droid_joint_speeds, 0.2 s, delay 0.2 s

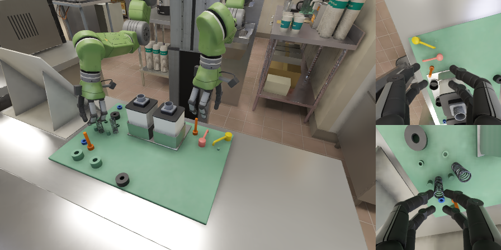R joints 1 -8 29 81 140 107 79, 520 -228 907, 23 -10 -97, 42 91 0, 17, tips 18 -15 146, 18 18 146, -18 16 145, -18 -14 146. L joints -4 -29 76 59 130 134 -68, 450 173 994, 0 0 -100, 93 -38 0, 59, tips 18 29 147, 18 -46 152, -18 -30 147, -18 30 146. Torso joints 845. Base. Camera 965 235 1353, -75 -17 -64, -25 97 4

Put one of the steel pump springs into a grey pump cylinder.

[-0.09, -0.10, 0.38, 0.13, -0.36, 0.70, -0.41, 1.00, 0.000, 0.005, -0.001, 0.000, 0.000, 0.000, 0.000, 0.000, 0.000, 0.000, 0.000, 0.000, 0.00, 0.00, 0.00, 0.00, 0.00, 0.00, 0.00, 0.53, 0.000, 0.000, 0.000, 0.000, 0.000, 0.000, 0.000, 0.000, 0.000, 0.000, 0.000, 0.000, 0.000, 0.000, 0.000, 0.00]
